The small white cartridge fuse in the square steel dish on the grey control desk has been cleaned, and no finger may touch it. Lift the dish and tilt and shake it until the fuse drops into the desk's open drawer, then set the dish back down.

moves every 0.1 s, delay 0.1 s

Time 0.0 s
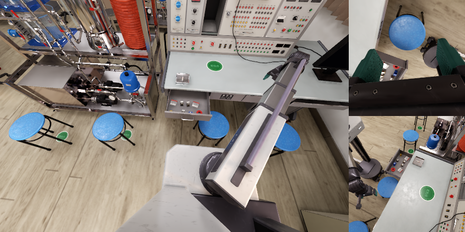C562 R657647387507599509549504413094e637598364

hold
R498500504501499499500
R495500509501499498494
R488499519503497495500
R481498531505495493494
R472496542506493490500
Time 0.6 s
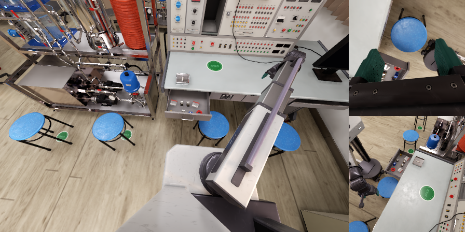C562 R651646396514598514554504416082e631598368

R466495548508492489495
R460493551509491489500
R456492549509491490494
R453492547509491490500
R451491545509490491495
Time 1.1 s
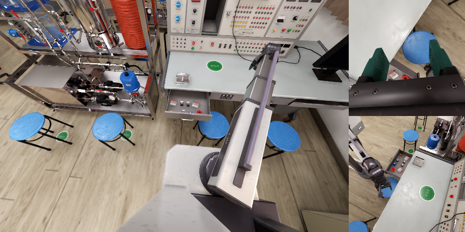C562 R630643420528591530567504426067e608598381

R449491543509490491500
R447490541509490492495
R445490538509490493500
R444489535509490494494
R442489532509490494500
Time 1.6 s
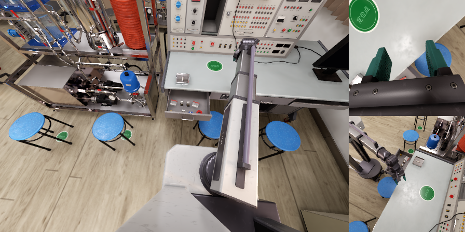C562 R606638437532583546578505437054e583598390

R441490529509489494495
R439490527508489495500
R438490524508489495495
R437490522508490496500
R436491519507490496495
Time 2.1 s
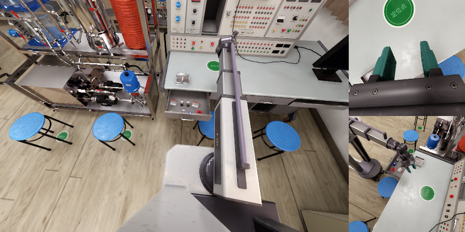C562 R576634449529573562588505453044e559598394

R435491516507490497500
R434491513507489497495
R435491509506489497500
R434492507506490497496
R434492504505490497500
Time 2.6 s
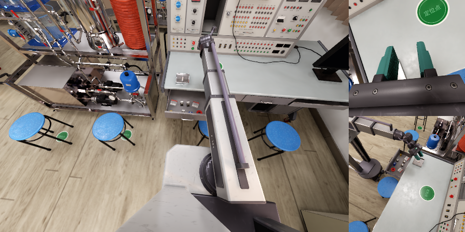C562 R540629455521563575595504470030e534598394

R434493502505490498500
R434493499504490498500
R434494497504490498500
R438495494503491498500
R444497493503492498500
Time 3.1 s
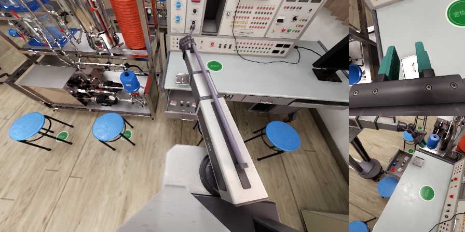C562 R508626454511558581599501486030e511598390

R457498493502493499500
R471498495501495499500
R485499497
R494499499
hold
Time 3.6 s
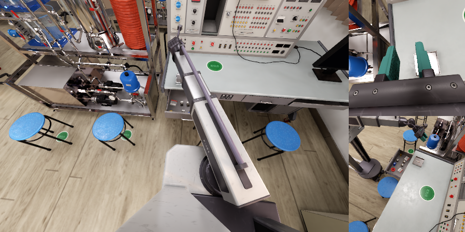C562 R498626452507556582600500492030e501598387

R500500500
hold
R500501500
R500503500e501504499
R501507500e501508499
R500513500e501513499
R500518500e501518499
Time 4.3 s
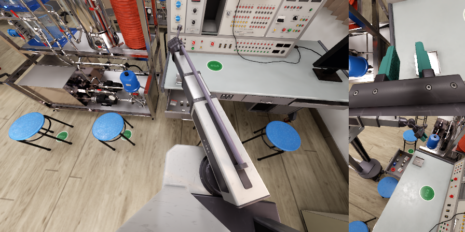C562 R498626452507556582600500492030e501598387

R500523500e500522500
R500527500e501524501
R500530500e501525502
R500529500e500524501
R500529500e500524501
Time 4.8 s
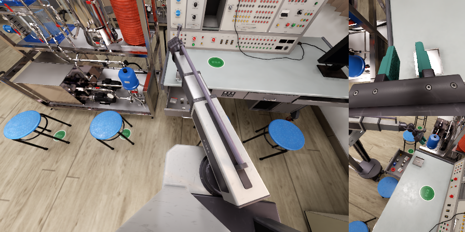C562 R498626452507557582600500492030e501599388

R500529500502500500500e500524501
R500528500e500524500
R500527500e500524500
R500527500e500524500
R500527500e500524500
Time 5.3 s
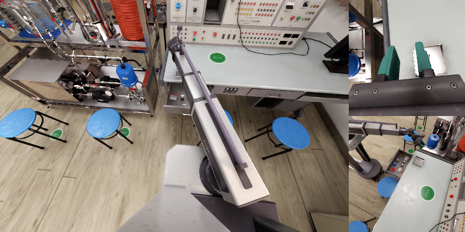C562 R498626452507557582600500492030e501598388

R500528500e500524500
R500528500e500524500
R500529500e500524501
R500528500e500524501
R500527500e500524500
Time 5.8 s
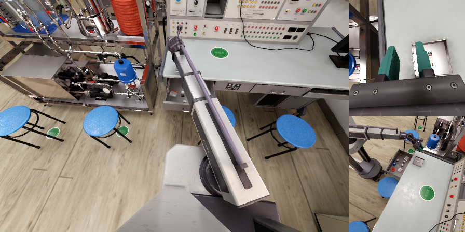C562 R498626452507558582600500492030e501599388

R500528500e500524500
R500528500e500524500
R500528500e500524500
R500527500e500524500
R500528500e500524500
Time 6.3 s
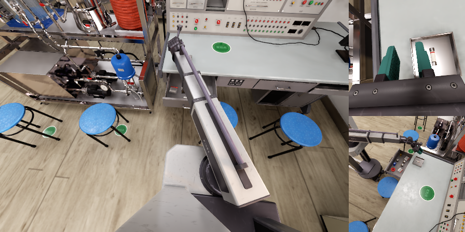C562 R498626452507557582600500492030e501599388

R500527500e500524500
R500525500e500524499
R500521500e500524498
R500516500e500518499
R500509500e500510499
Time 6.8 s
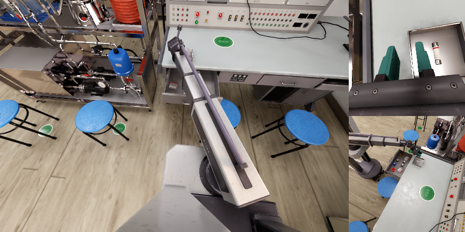C562 R498625452507556583600500492030e501599387

hold
hold
R500503501498500500500
R501506502496500501500
R501511504493500501500
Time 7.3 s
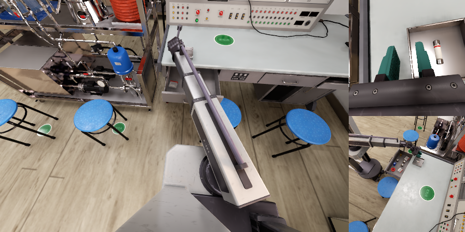C562 R498626452507558581600500492030e501598388

R502514506490500501500
R502515507488500501500
R502514506488499502500
R501511504491499501500
R501508503494500501500
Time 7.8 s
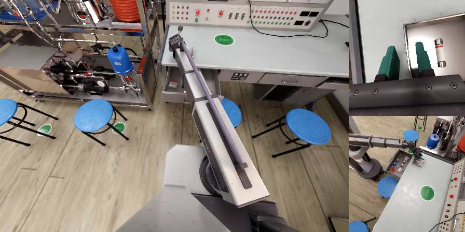C562 R499632455505570571600501492030e503598396

R501505502496500500500
hold
hold
R500500500500500500470
hold
hold
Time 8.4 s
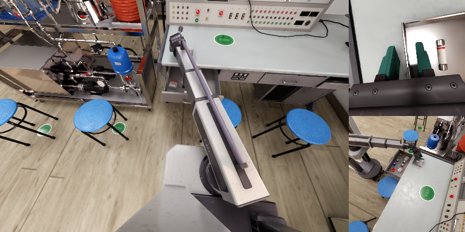C562 R499634455505573568600500493030e503598398

hold
hold
hold
hold
hold
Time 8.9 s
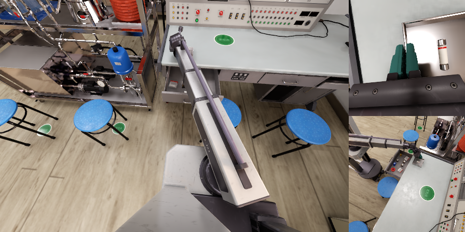C562 R499634455505573568600500492004e503598398

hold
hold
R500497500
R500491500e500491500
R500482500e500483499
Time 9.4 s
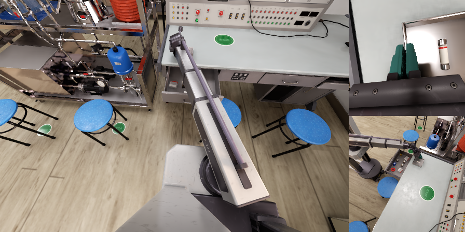C562 R499634455505573568600501493004e503598398

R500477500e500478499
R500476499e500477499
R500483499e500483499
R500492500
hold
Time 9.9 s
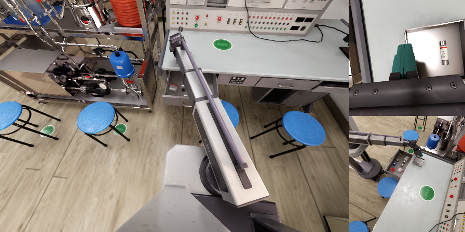C562 R499634455505573568600500493000e503598398

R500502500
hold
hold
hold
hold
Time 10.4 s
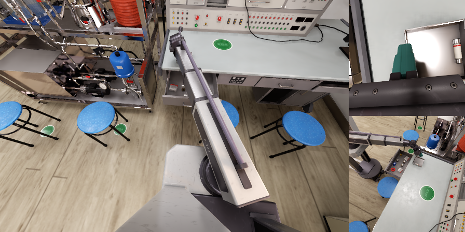C562 R499634455505573568600500493000e503598398

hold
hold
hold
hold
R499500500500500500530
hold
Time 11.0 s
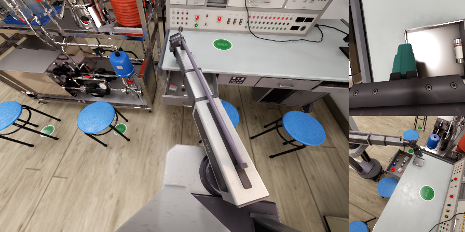C562 R499634455505573568600500493000e503598398

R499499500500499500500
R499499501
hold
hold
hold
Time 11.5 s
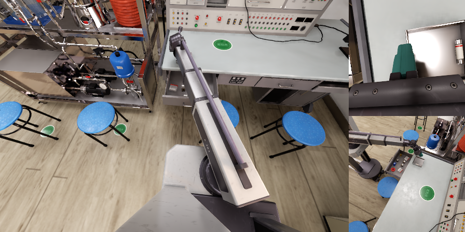C562 R498634455504573568600500493011e503598398

hold
hold
hold
hold
R500503500
R500509500e500510499
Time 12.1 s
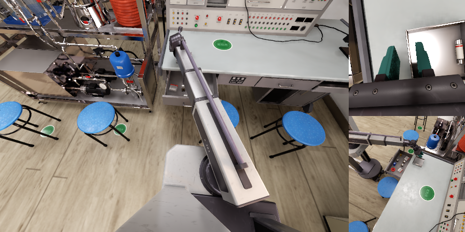C562 R498634455504573568600500493030e503598398

R500518500e500517500
R500523500e500523500
R500523500e500523499
R500517500e500517499
hold
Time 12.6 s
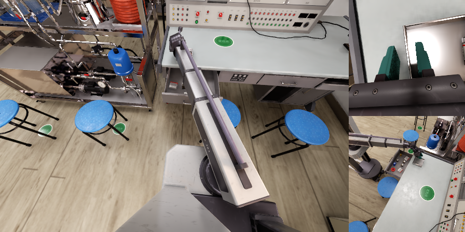C562 R498634455504573568600500493030e503599398

hold
hold
hold
R500500500500500501470
hold
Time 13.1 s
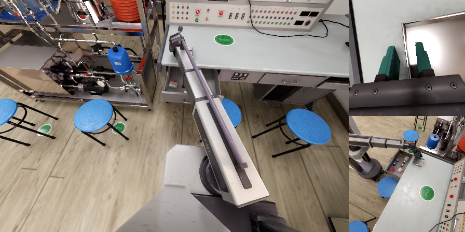C562 R498634455504573568600501493030e503598398

R500500500500500500500
hold
hold
hold
hold
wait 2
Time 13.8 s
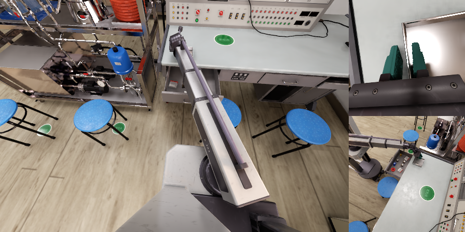C562 R498634455504573568600501493006e503598398

hold
hold
hold
R500499500
R500493500e500493500
R500485500e500485500
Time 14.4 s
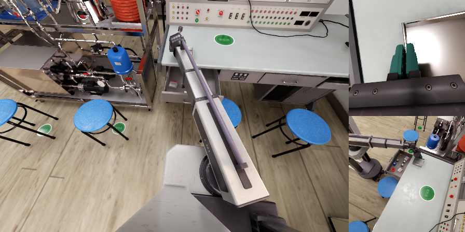C562 R498634455504573568600501493004e503598398

R500477500e500479499
R500476499e500476499
R500480499e500481499
R500489500
hold
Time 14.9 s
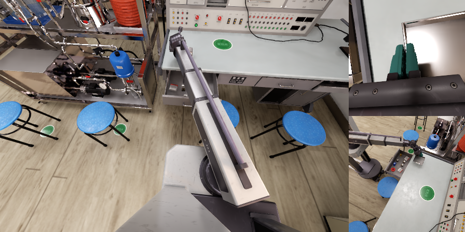C562 R498634455504573568600501493004e503598398

hold
hold
hold
R500500488500500500500
R500501476500500501500
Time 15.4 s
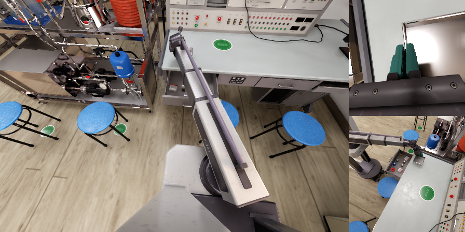C562 R498634454504573568600501493004e503598397

R500501463499499502500
R500501456499499502500
R501501449499499503500
R501501445499499503500
R502502443499499504500
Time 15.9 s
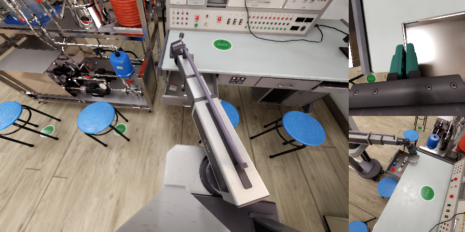C562 R499634429499574567600506495004e506598375

R502502445498499507500
R504503448496501512500
R506502453495502517500
R508501462494505522500
R511499471494507527500
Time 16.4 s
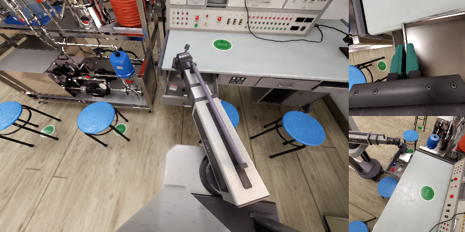C562 R501635408483576563596528491004e515598353

R514497483493511529500
R517495493491514530500
R520495504489517529500
R524496512487519529500
R528496519485521528500
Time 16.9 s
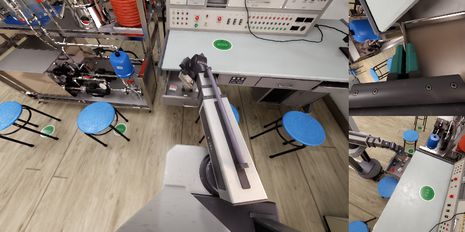C562 R510633405461572558565566462004e531598352

R531495524484521529500
R534492527484520530500
R536488529486518530500
R538482529491515530500
R538476527495512530500
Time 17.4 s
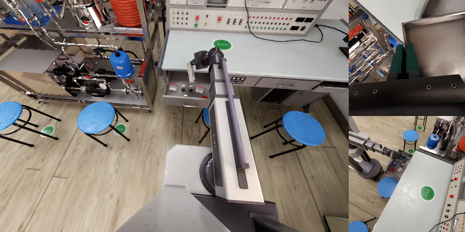C562 R529627420442559556505571430004e552598366

R537470523500510529500
R534468520504509527500
R527471518505507521500
R518475515505505517500
R505469510506502521500
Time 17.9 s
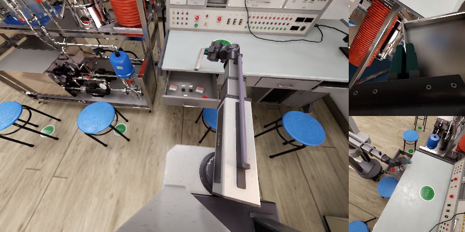C562 R541615428432534565471569434004e569598372

R498464504506501524500
R503493499502501504500
R510522497497501484500
R505505498499500496500
R496474500504500518500
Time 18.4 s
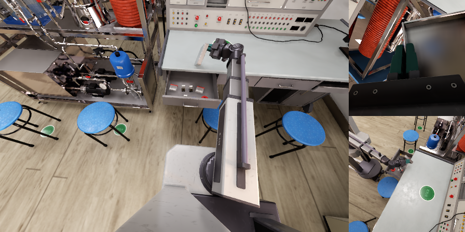C562 R544611429431527567465569436004e571598372

R499488499502501508500
R509520497497501486500
R514515496497502490500
R512489496501503508500
R507481497503502513500
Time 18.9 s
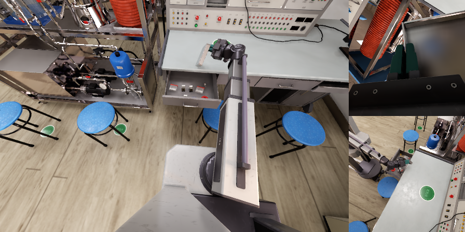C562 R547609428431523569460567438004e574598370

R503489498502501507500
R500497500
hold
hold
hold
R494507499499499496500
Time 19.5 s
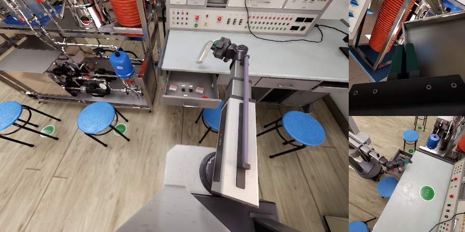C562 R548607428431518570455566439004e574598369

R488515497498498490500
R477524494499496481500
R470530490501494474500
R462531485504492468500
R460528480507490465500
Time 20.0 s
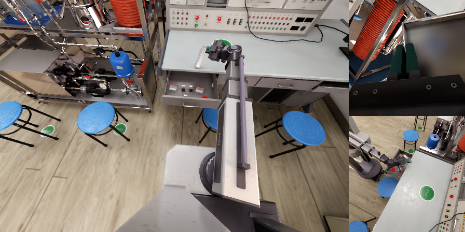C562 R536618424436540566485577438004e562598367

R459523475511488465500
R459520472513485465500
R461517471513483466500
R464516472512483467500
R467516475510483467500
